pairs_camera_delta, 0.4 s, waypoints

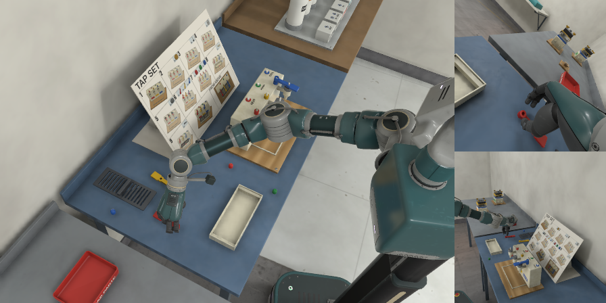R -165 232 1310, -6 59 80, -25 77 -59, 30, tips 15 24 124, 24 69 125, 6 70 125, -10 40 66, -22 39 60. Base. Camera 2042, 7 -59 -80

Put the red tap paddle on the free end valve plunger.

position x=-1 y=+15 z=+21 grip=+1 thumb thumb_x=+0 thumb_y=-1 thumb_z=+0 middle middle_x=+0 middle_y=+0 middle_z=+0 ring ring_x=+0 ring_y=+0 ring_z=+0 little little_x=+0 little_y=+0 little_z=+0 | base forward=+0 left=+0 turn_left=+0.0
